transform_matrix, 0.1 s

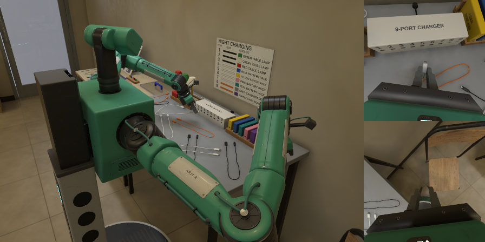R 427 -485 217, 21 -14 -97, -57 -82 0, 25. L 621 247 82, 47 -15 -87, -31 -95 0, 12. Base. Camera -223 -883 723, 49 74 -45, 83 -55 1
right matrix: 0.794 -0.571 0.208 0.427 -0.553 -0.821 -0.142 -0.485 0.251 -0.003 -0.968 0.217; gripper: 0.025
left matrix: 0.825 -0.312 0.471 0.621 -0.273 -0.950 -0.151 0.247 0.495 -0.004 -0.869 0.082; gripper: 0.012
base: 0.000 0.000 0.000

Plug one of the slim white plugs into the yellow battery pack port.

right matrix: 0.794 -0.571 0.208 0.427 -0.553 -0.821 -0.141 -0.485 0.252 -0.003 -0.968 0.217
left matrix: 0.846 -0.228 0.482 0.624 -0.200 -0.974 -0.109 0.187 0.494 -0.005 -0.870 0.085; gripper: 0.000
